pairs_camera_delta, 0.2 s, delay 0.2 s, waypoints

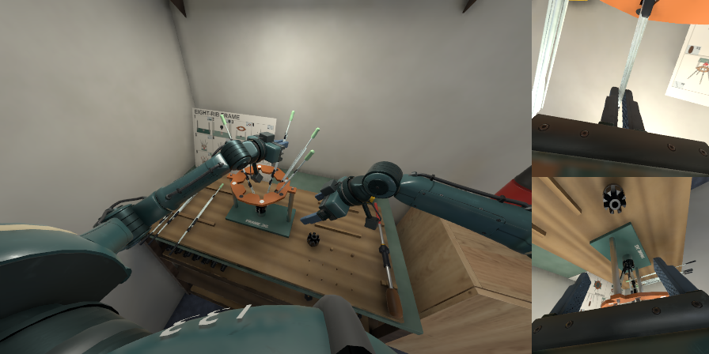R 140 92 524, -47 41 78, -56 54 -63, 96. L 57 -112 596, 64 -27 72, -75 -43 50, 8. Base. Head 19 40. Camera 1342, 0 -77 -64

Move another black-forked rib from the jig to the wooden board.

R: position x=+1 y=+0 z=-1 | L: position x=+0 y=-38 z=-32 rotation rx=-0.1 ry=+0.6 rz=+0.0 grip=-8 | base forward=+0 left=+0 turn_left=+0.0 | head pan=-0.1 tilt=+0.0
